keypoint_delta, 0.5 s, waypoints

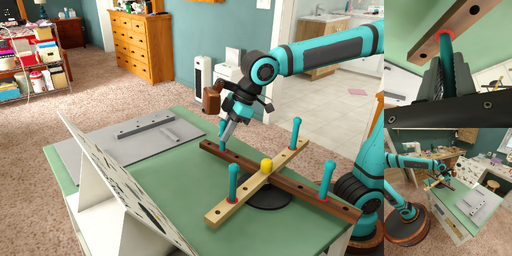R 84 432 731, -42 90 -8, 19 0 -98, 17. Camera 555, -1 48 88, 100 3 0

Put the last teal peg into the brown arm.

R504494501492501536506500463
